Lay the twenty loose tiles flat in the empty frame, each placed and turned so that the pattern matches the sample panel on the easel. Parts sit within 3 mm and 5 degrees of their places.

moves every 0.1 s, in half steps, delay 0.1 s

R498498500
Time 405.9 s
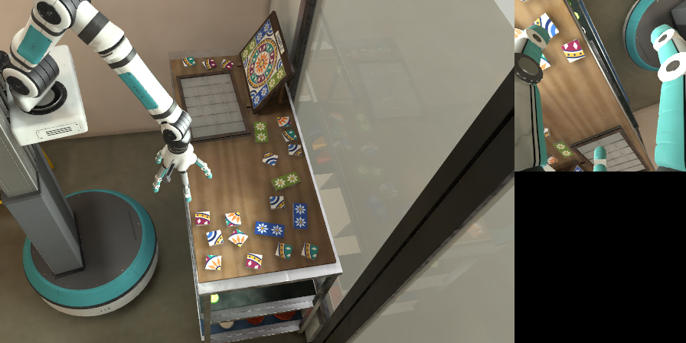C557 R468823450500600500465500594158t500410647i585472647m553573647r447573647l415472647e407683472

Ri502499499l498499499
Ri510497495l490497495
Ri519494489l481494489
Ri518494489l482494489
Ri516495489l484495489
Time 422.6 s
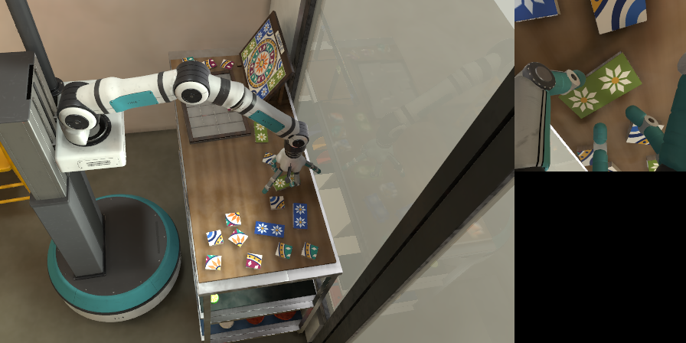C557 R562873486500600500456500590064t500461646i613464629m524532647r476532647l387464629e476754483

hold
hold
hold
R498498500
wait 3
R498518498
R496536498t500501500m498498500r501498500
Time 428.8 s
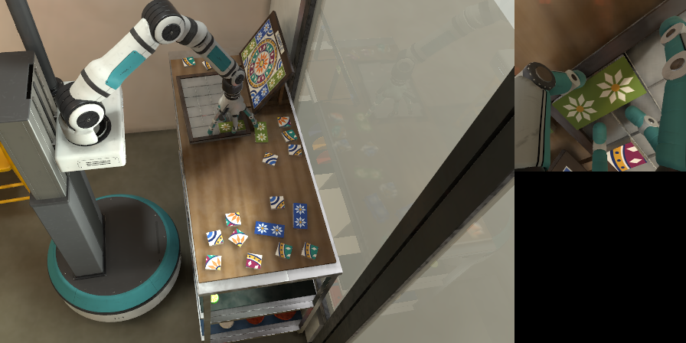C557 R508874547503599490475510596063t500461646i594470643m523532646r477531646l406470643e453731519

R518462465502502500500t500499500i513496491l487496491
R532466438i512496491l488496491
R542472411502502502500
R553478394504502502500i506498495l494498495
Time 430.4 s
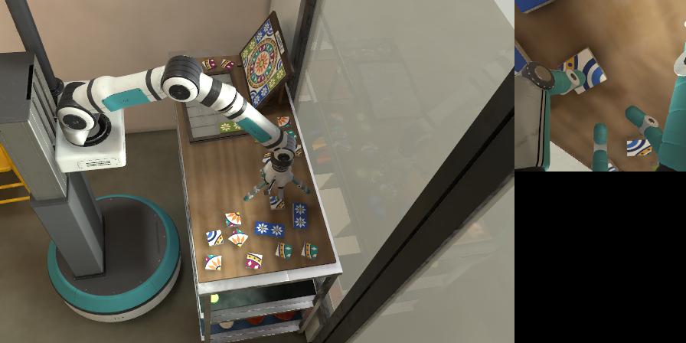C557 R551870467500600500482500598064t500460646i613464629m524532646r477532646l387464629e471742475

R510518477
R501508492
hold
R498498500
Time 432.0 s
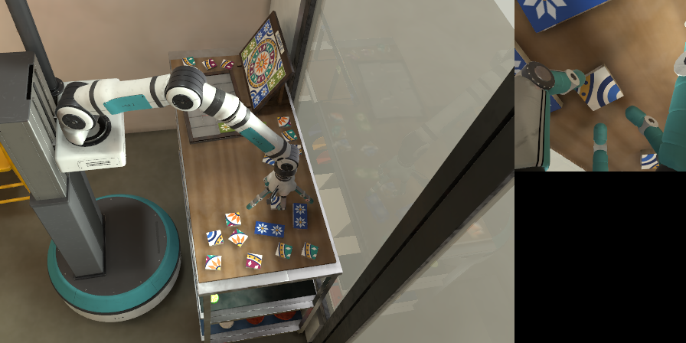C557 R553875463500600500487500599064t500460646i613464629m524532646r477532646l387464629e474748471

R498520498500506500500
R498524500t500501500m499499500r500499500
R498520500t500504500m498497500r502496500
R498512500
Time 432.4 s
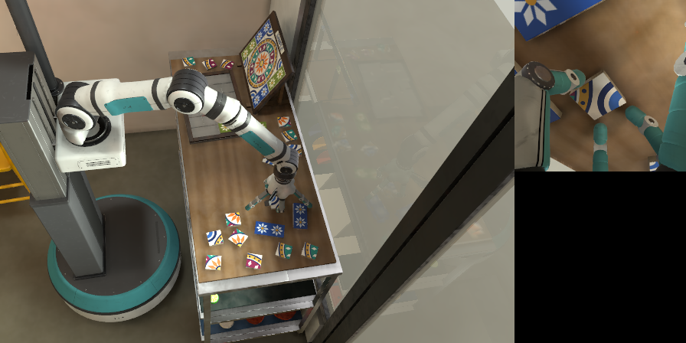C557 R553879462500600500490500600063t500460646i613464629m523532646r477532646l387464629e475751471

Rt500504500m498497500r503497500
Rt500504500m498497500r503497500
R498498498t500501500i499500501m499499500r501499500
Rt500502499i496501503m499498499r501498499l504501503
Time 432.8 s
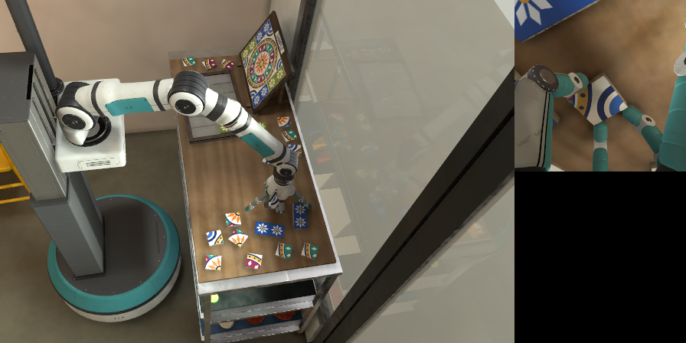C557 R553880462500600500490500600056t500465647i613464629m521529646r479529647l387464629e475752471

Ri495501504l506502505
Rt500504499i494502505m498497499r502496499l506502505
R498488500i494502505l506502505
R498468500i494502505l506502504
R493452509t500504499i494502504l506502504
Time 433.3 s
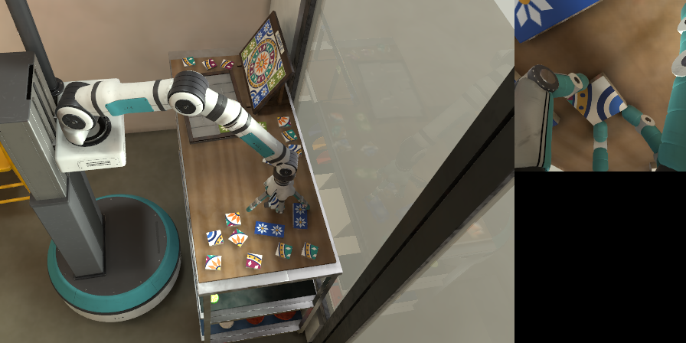C557 R553879462500600500490500600054t500465646i605466636m521529646r480528646l395466635e474750471

R482448523l504501503
R465452547502498500500
R449458572
R434468593502496500500
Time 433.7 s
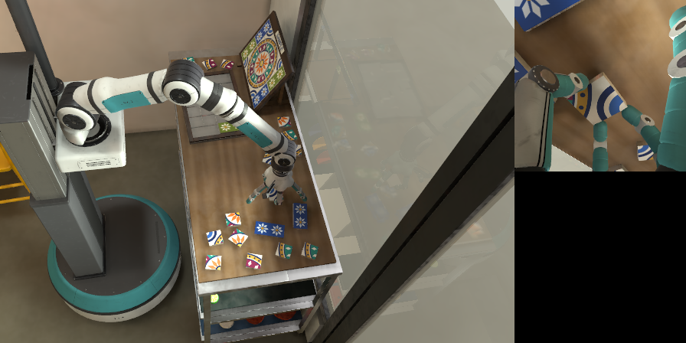C557 R549870467500600500490500599054t500465647i600467639m520528646r480528646l399467639e471742474

R427478603
R423484608502496502500
R422486610502496502500
R422488610504496502500
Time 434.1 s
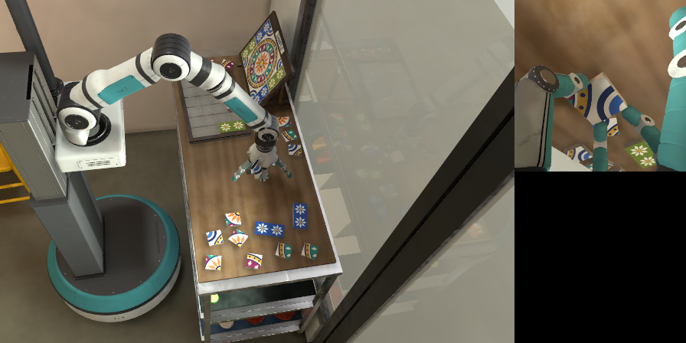C557 R532865492500600501487499599054t500465647i600467639m520529646r480528646l400467639e461727487

R421488608504496502500
R421490608502496502500
R424494610502496502500
R422496610504496502500i499500501m500497500r501497499l501500500
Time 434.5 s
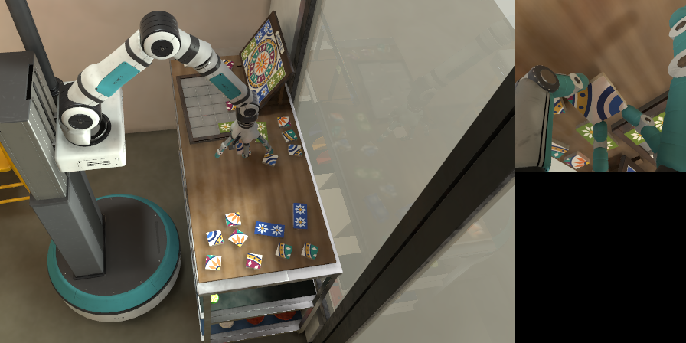C557 R515863515500600502484498599054t500465647i600467639m520529646r480528646l400467639e452721498

R421498608504496500500
R421500608504496500500
R421502608504496502500
R423504608504496502500
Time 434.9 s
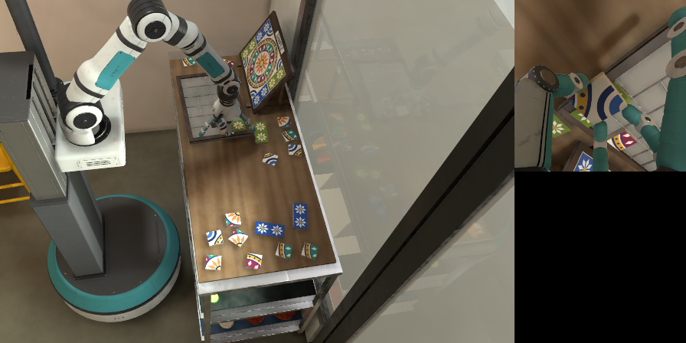C557 R499863539500600504482496598054t500465647i599467640m521528647r480528646l401468639e445718509

R423506608504496502500
R423508608502496502500
R424508610502496502500
R423512608504496502500
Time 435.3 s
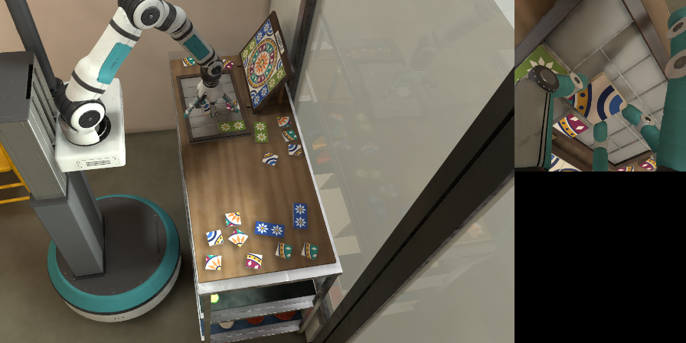C557 R482865562499600505479495598054t500465647i599467640m521528647r480528646l401468639e438719522

R423518606504496502500
R433520595504496500500
R443524578
R462522555504498502500
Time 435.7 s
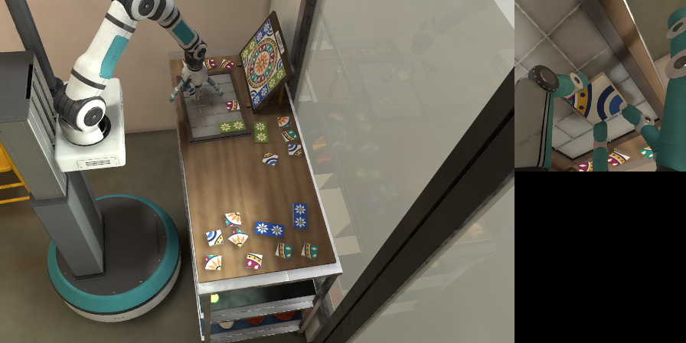C557 R467869584499600506476494597054t500465647i599467640m521528647r480528646l401467639e432724533

R478518530
R491510511
R496502502
hold
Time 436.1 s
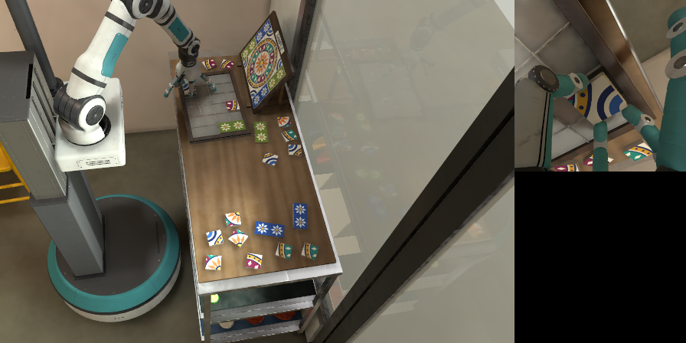C557 R462873590498600508476492597054t500465647i599467640m521528647r480528646l401467639e431727537

hold
Rm499497499r500497500
hold
R500498496
hold
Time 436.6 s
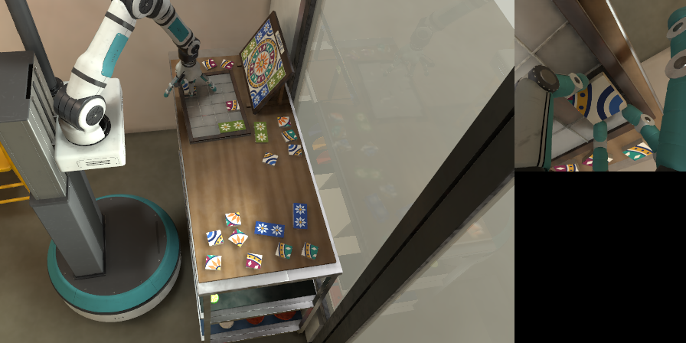C557 R462873590498600508476492597054t500465647i599467640m521528646r480528647l401467639e431727536

hold
hold
R498506498
R500516498500500498500t500503499m499498499
R500518498t500501500m500499500r500499500
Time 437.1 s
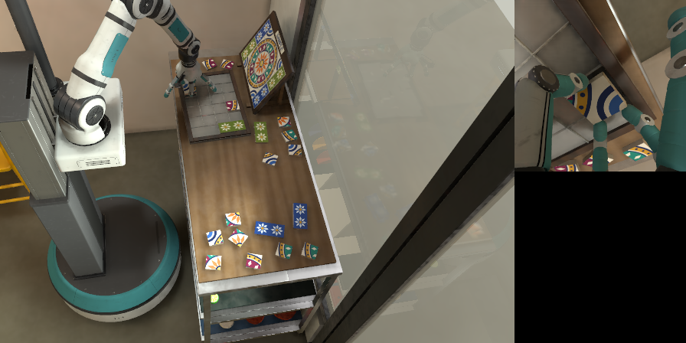C557 R462874590498600508476492597054t500465647i599467640m521528646r480528647l401467639e431727537

R498512498t500499500m501500500r500501500
R498504496m501500500
Rt500499500m501501500r499501500
Rt500499500
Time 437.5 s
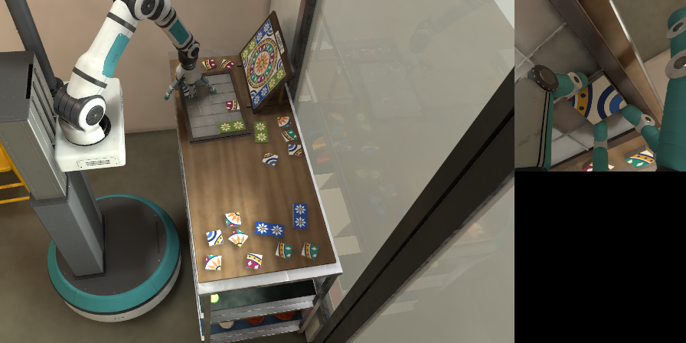C557 R463877590498600508476492597056t500464647i599467640m521529647r480529647l401467639e432729538

Rt500497500m502503500r497503500
Rt500497500m503504500
Rm504504500
Rt500498500m504504500
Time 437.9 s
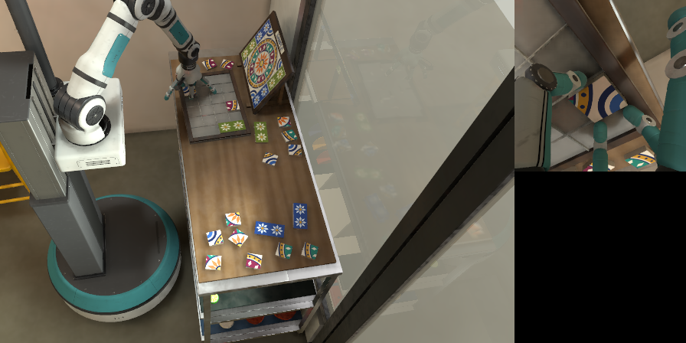C557 R463877590498600508476492597062t500461647i599467640m522531646r477532647l401467639e432729538

Rt500499500
R498496498
R498484498
R500472502m503502501
R505464514500496500500i505498496m500499501l494498496
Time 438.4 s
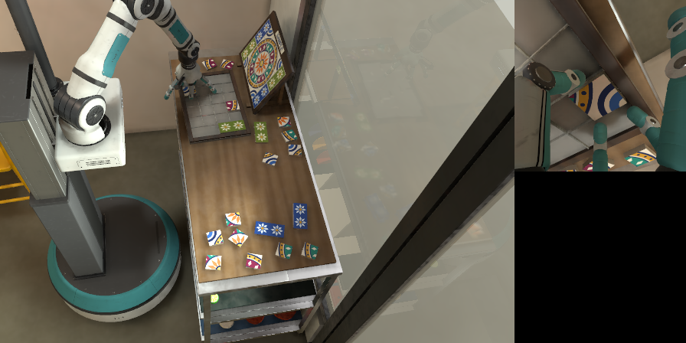C557 R463874590498600508476492597066t500460647i599467640m525534646r477532647l401467639e431727537

R512464531500492500500i509497493m498498501l491497494
R522468555498488500500i510497492m498498500l491497493
R532474578496484498500i508498494l492498494
R537484594494480498500i506499496
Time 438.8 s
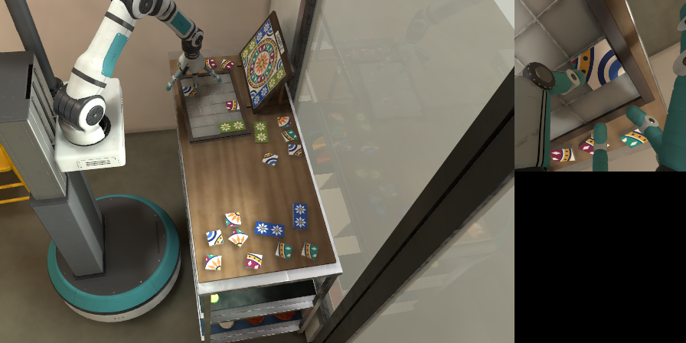C557 R466868599498600506469493595064t500460647i608465633m524532647r477532647l392465633e431728538

R539492601496478498500i503499497l497499497
R541504601496476496500
R539510597496478496500i501499498l499500499
R532518584498482496500i502499498l498499498
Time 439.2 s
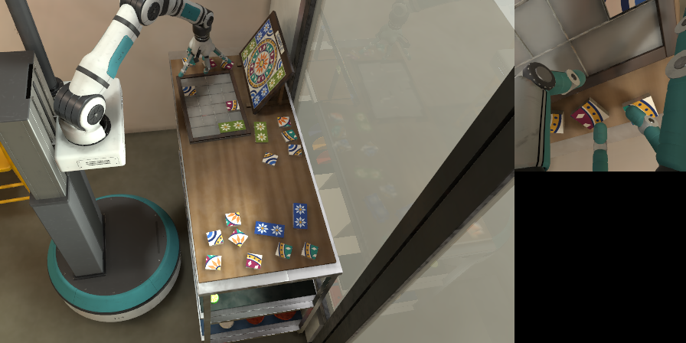C557 R476868623499600501452499588064t500460647i609464633m524532647r477532647l391465633e434747550

R527522568500484498500i502499498l498499498
R517522543500490498500l496499496
R510518521502496498500i504499496
R503508508502498498500
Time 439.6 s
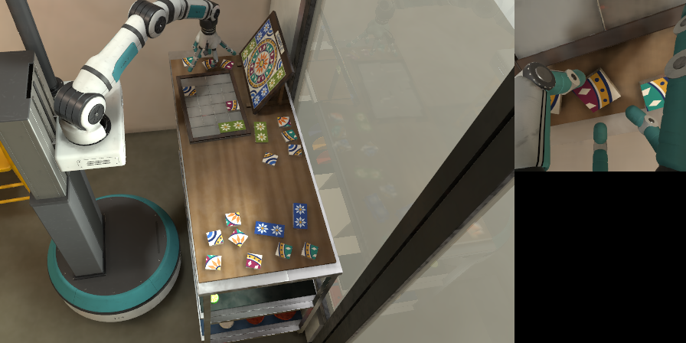C557 R480873634500600499445500584064t500460647i609464633m524532647r477532647l390464632e435762555

hold
Ri503499498
hold
R500500498i503499497
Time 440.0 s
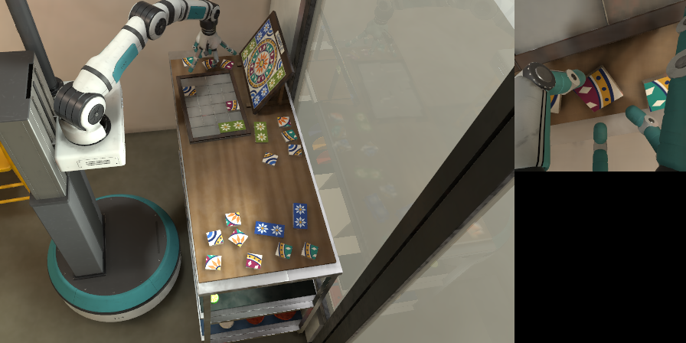C557 R480874634500600500445500583064t500460647i610464632m524532647r477532647l390464632e435763555

R500514498
R502530498t500502500m499499500r502498499l498499497
R500532498t500505500m497496500r504495499
R500522498t500505500
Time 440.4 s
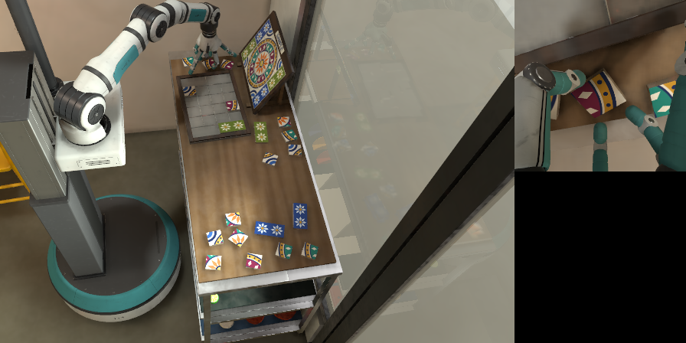C557 R481879634500600500445500583060t500462647i612463630m523531647r478531647l391465632e436767556

R498508498t500505500m497496500r502496500
R498502496t500502499m499499499r500499499
Rt500503499i496502504m499498499r501498499l499499499
Ri494502505l501500500
R498496498t500504499m498497499r502496499l501500501
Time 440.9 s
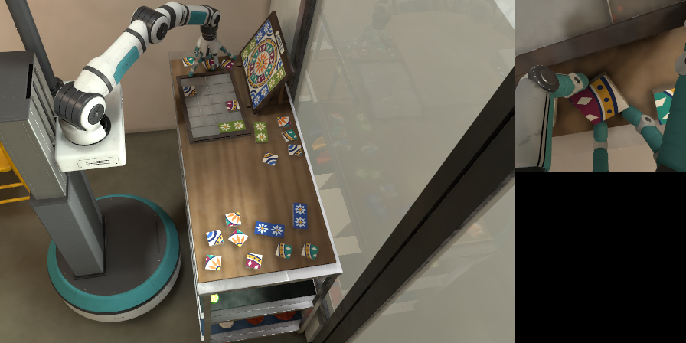C557 R481881634500600500445500583055t500465646i612464630m521529646r480529646l392465634e436768556

R498480498i494502505l501501501
R498462496i494502505
R495448482502502500500i494502505
R492446467504506502500i495502504
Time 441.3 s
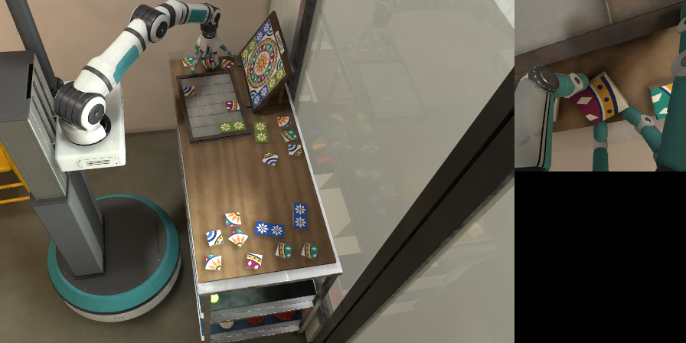C557 R480877634500600500445500583054t500465647i606466635m521529646r480528646l394466635e436765556

R486452443504510504500l501500501
R480464421504512504500
R473476402506516504500
R470486392508518503500
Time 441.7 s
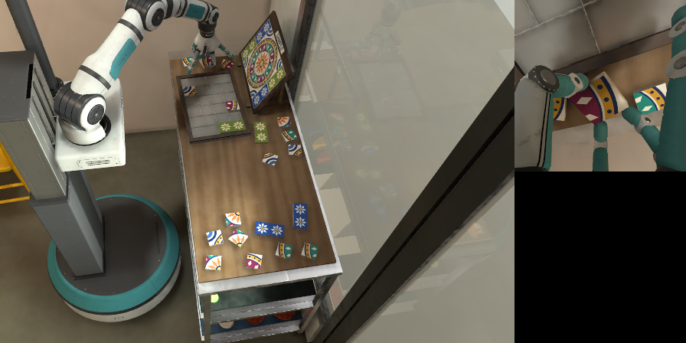C557 R478868623498600503450497587054t500465647i602467638m521529646r480528646l394466636e435747549

R470494386508518505500
R472498384508518505500
R472504386508518503500
R470510388506518504500
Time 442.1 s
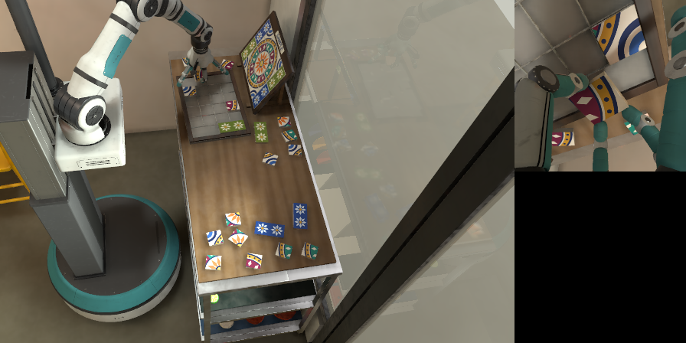C557 R472867597496599511464488593054t500465647i601467639m521529646r480528646l395466636e434726534

R473518402506514504500m500497500
R478520421504512504500
R486518449502508502500
R492514472502504500500
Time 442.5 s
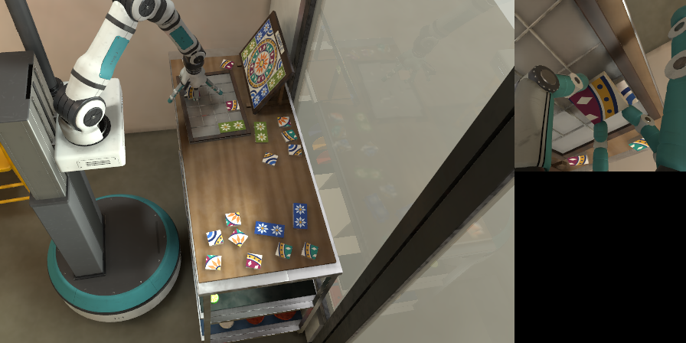C557 R467871578495599516474483595054t500465647i601467639m521528647r480528646l395466636e435722528

R495508488
hold
hold
R500506498500502502500
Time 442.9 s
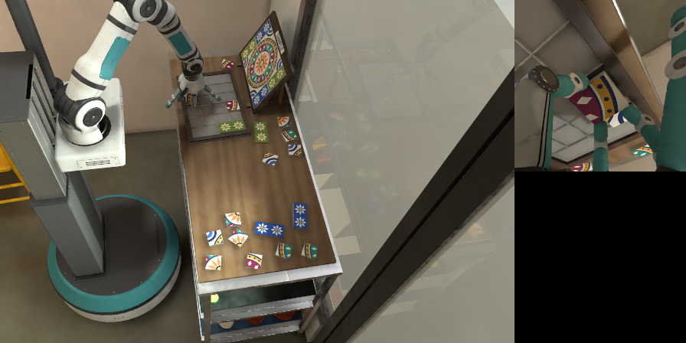C557 R466872576496598517475483595054t500465647i601467639m521528647r480528646l395466636e435722528

R500516498m499498499r500498500
R500516498t500501500m500499500r500499500
R498512498t500499500m500501500r500501500
R498504496m501501500
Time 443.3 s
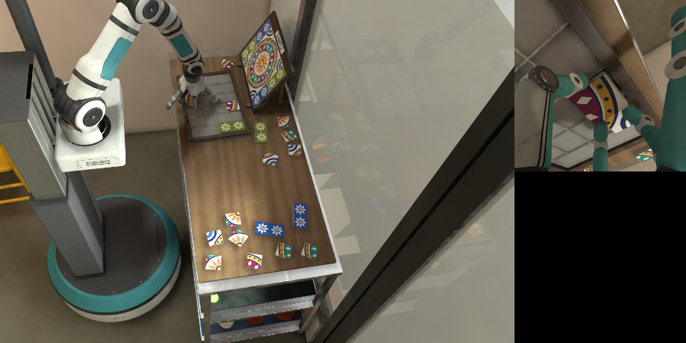C557 R466876576495598517476483596055t500464647i601467639m521529647r480529646l395466636e437724529

Rt500499500r499501500
Rt500499500m501501500
Rt500497500m502502500r497502500
Rt500496500i501500499m502503500r497502500l499500499
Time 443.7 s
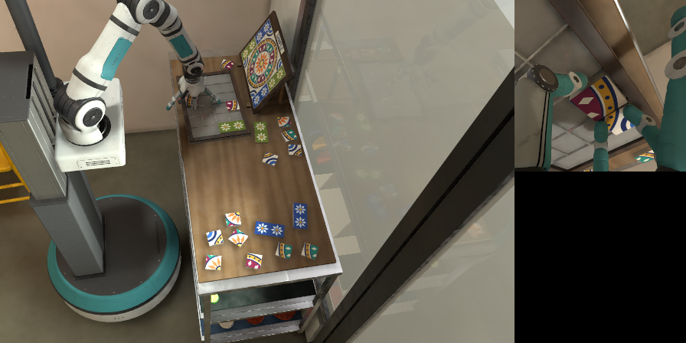C557 R466876576495598517476482596058t500463647i601467639m522530647r479530646l395466636e437724529

Rt500497500i503499498r498502500l498499498
Rt500498500m501501500
hold
R498496498500500502500
R498486498t500499500
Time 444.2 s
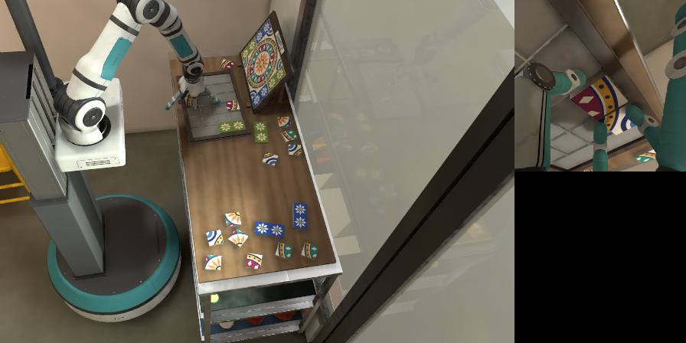C557 R466876576495598517476483596064t500460647i605466637m524532647r477532646l396466637e437724529

R500476502500500500500i502499498l495499496
R497468514i505498495l496499497
R494466532498498498500i506498494l496499497
R490470561494498498500i506498495l496499496
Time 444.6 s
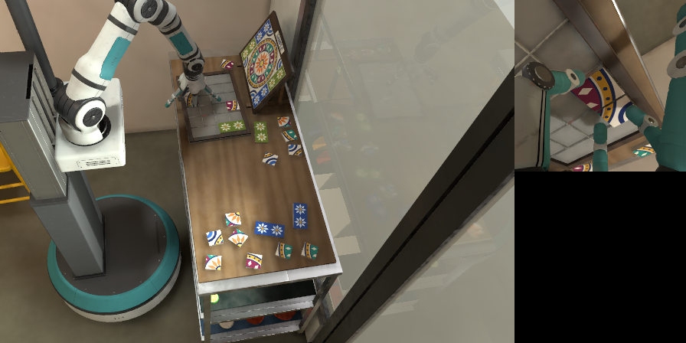C557 R466871578495598517476483596064t500460647i607465634m524532647r477532646l393465635e434722528

R488476585492496497500i504498496l496499496
R483484601492496497500i502499498
R482488610492496497500i501500499
R482494612492496497500
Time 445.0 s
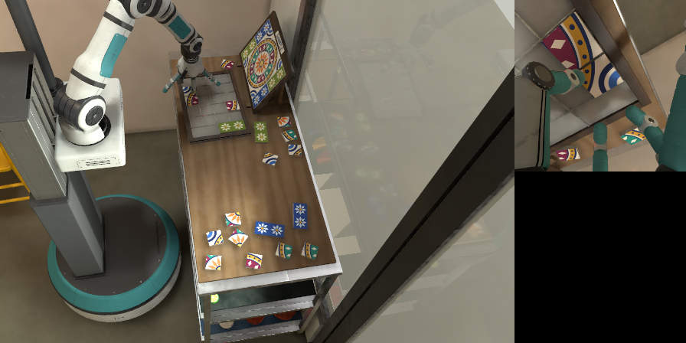C557 R463867597496599510474489596064t500460647i612463630m524532647r477532646l393465634e429727538

R484498613492496497500
R484506613492496497500
R484514607494496496500
R484522591496496496500
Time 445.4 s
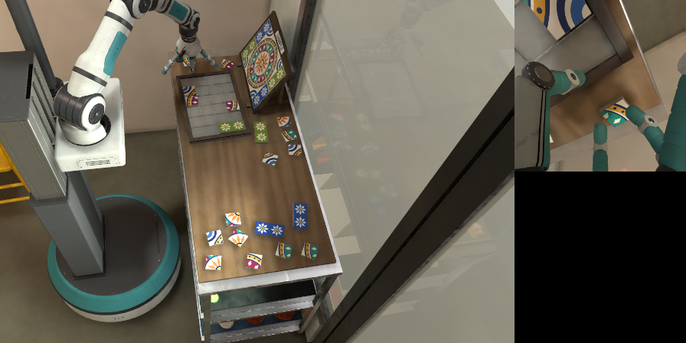C557 R460868622499600503470497595064t500460647i613464629m524532647r477532646l393466635e426741551

R487524571496496498500
R493522543
R495516520
R498508506
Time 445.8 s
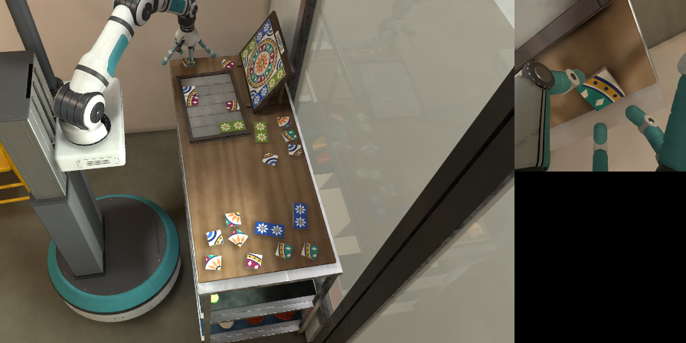C557 R458873635500600500468500595064t500460647i613464629m524532647r477532646l393466635e425753557

R498500500
hold
hold
R498516498
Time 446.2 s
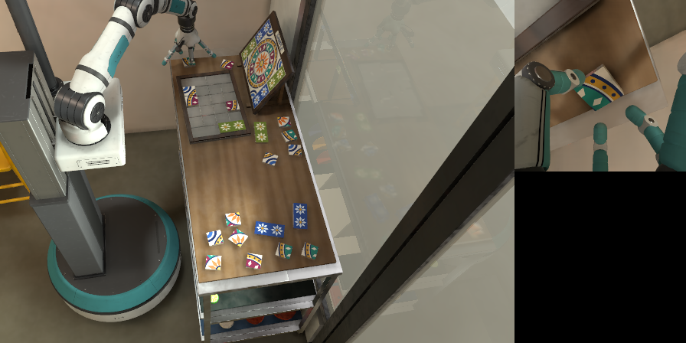C557 R458874636500600500468500595064t500460647i613464629m524532647r477532646l393466635e425753557

R498532498t500502500m498498500r501499500l494498495
R498534496t500505500m496496500r503496500
R500520498500500498500m496496500
R500508498t500505500m497496500r503496500
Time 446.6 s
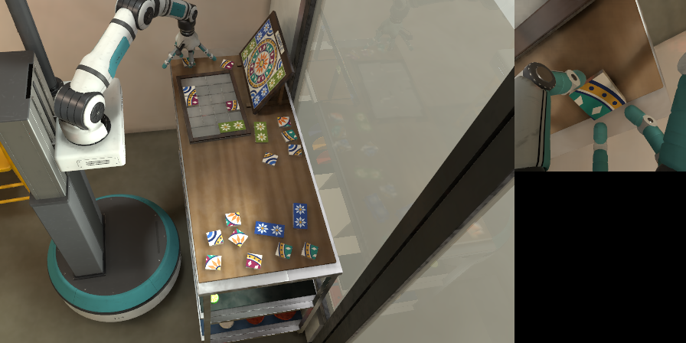C557 R458880636500600500468500595058t500463647i613464629m522530647r479530646l390464632e426758559

R498500498t500502499i499500501m499498499r500499499
Rt500503499i496501504m499498499r501498499l501500501
Rt500505499i494502505m498496499r502497499l503501503
R500494498i494502505l504501503
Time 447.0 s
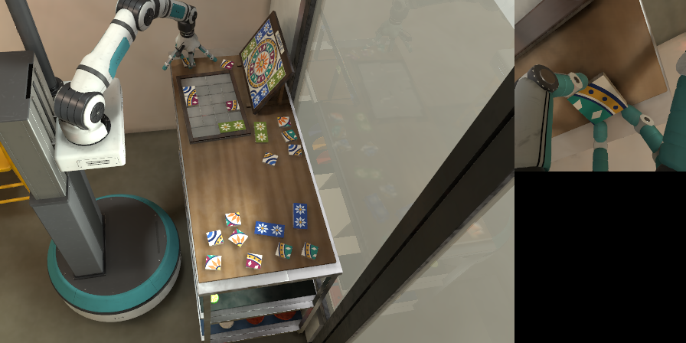C557 R458880636500600500468500595055t500465646i611464631m520528647r480529646l389464631e426758559

R500478496t500504499i495502504l504501503
R500460494i494502505l503501502
R500448478502500500500i494502504l505501504
R505446456502502502500l505502504
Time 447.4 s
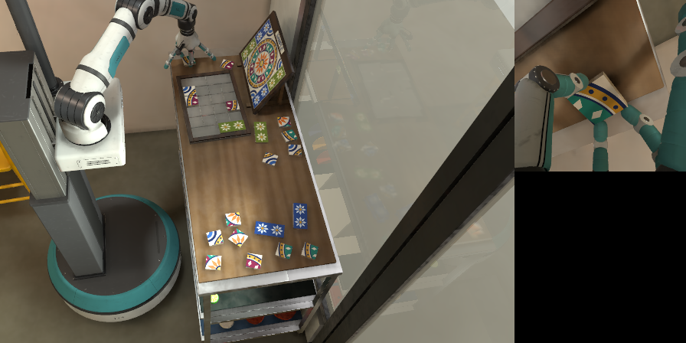C557 R458875635500600500468500595054t500465647i604466637m520528647r480528646l394466635e425752556

R511452423504502502500
R515464395506502502500i499500501l501501501
R517476370508504503500
R518486360508504503500
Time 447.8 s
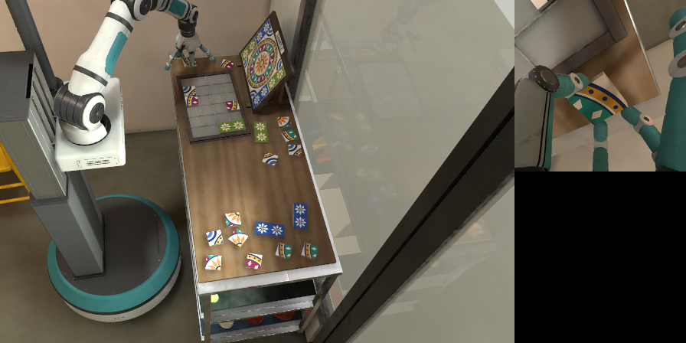C557 R460867621500600504470496595054t500465647i600468639m520528647r480528646l398467638e426738548

R520494356508504503500
R520500358508504503500
R520508358508506503500
R518514364506504502500
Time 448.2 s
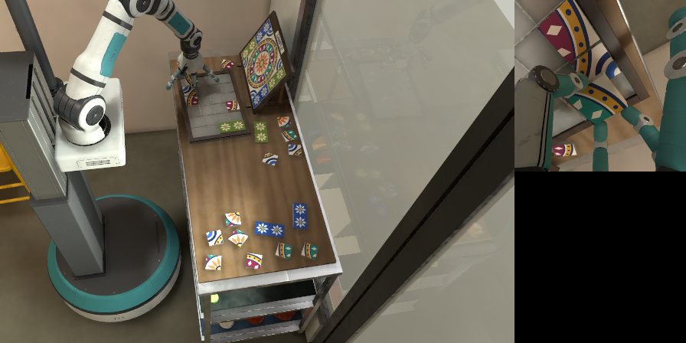C557 R465866588497599512473488596054t500465647i600468640m520528647r480528646l397467638e432721529

R516518385506504502500
R512520409
R506520441502502500500
R502514470
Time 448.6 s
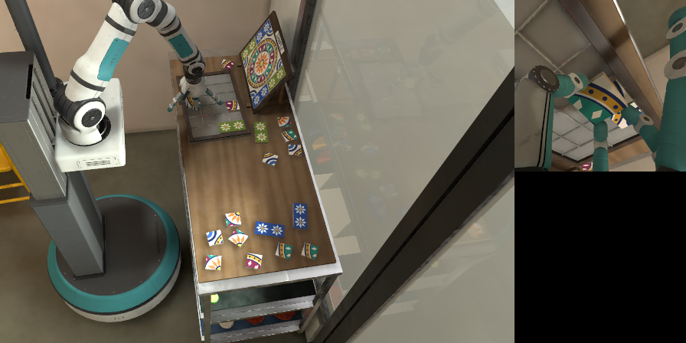C557 R469871565496599516476483596054t500465647i600468640m520528647r480528646l397467638e437719522

R499506486500500500500
hold
hold
hold
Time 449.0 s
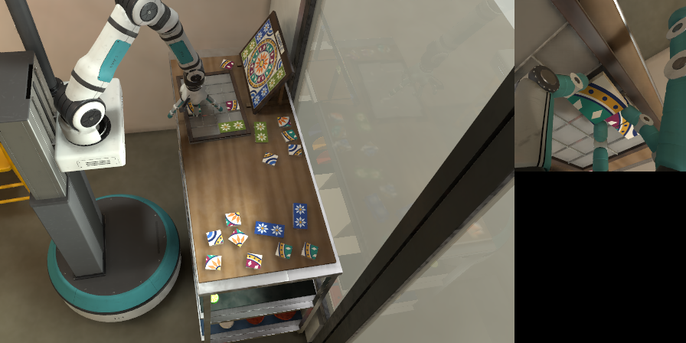C557 R469872563496599517476483596054t500465647i600468640m520528647r480528646l397467638e438719521

R498508500
R498518500t500503499m498498499r500498500
R500518498500500502500t500501500m499499500r500499500
R500512496t500499500m501500500r500501500
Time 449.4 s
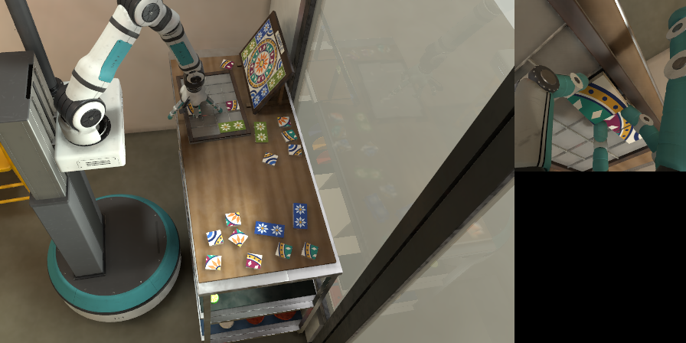C557 R469875563496599516476483596054t500465647i600468640m520528647r480528647l397467638e439721523

Rm501500500
Rt500499500m501501500r499501500
Rt500499500m501501500r499501500
Rt500496500m503503500r498502500
